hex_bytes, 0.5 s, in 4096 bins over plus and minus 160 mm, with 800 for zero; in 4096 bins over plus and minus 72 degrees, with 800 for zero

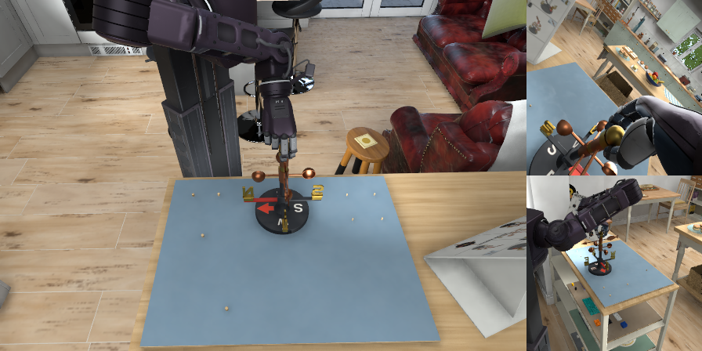R 40 487 508, 1 100 0, 14 0 -99, 17, tips 7 25 103, 21 53 105, 4 54 106, -9 36 47, -18 35 43. Base. Camera 721, -1 74 67, 100 1 0

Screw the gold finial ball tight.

8008008007FB7F0811FAB8127FF8017F17F47F0800800800800800800800800800800800800
